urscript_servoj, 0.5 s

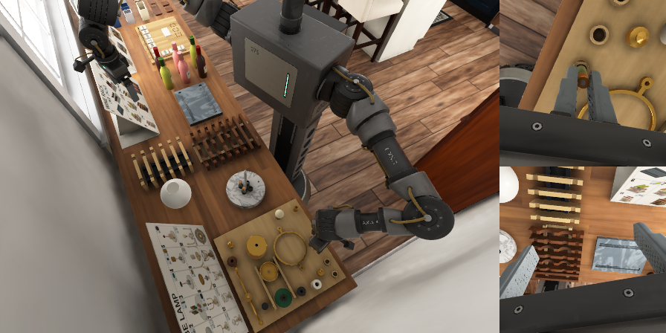R joints 139 40 -129 108 -75 33 149, 483 -344 418, 0 0 -100, 0 -100 0, 110. L joints 82 68 -121 121 -66 -30 47, 328 479 64, 2 21 -98, 100 -8 0, 13. Torso joints 822. Base. Camera 678 430 1079, -36 -33 -87, -69 72 0
servoj([2.4305, 0.7056, -2.2551, 1.8915, -1.3165, 0.5679, 2.6082]) # right
rq_move(0) # right
servoj([1.4359, 1.1820, -2.1193, 2.1114, -1.1582, -0.5235, 0.8283]) # left
rq_move(225) # left
set_torso([0.822])
set_base([0.000, 0.000, 0.0000])

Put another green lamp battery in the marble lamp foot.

servoj([2.4274, 0.7054, -2.2575, 1.8859, -1.3155, 0.5671, 2.6030]) # right
servoj([1.6984, 1.0710, -2.1667, 2.3628, -1.3664, -0.3825, 1.1329]) # left
rq_move(255) # left
set_base([0.000, 0.000, 0.0001])
